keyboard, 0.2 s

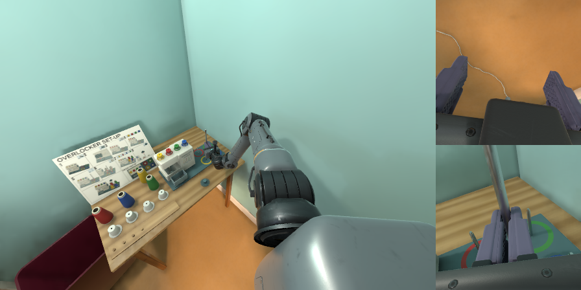R -77 694 731, -39 17 91, 92 0 39, 9. L -302 793 -54, 0 100 0, 7 0 100, 94. Base. Head -86 44. Camera 803, 0 69 72, 100 0 0

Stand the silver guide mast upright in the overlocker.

R> f1 z21
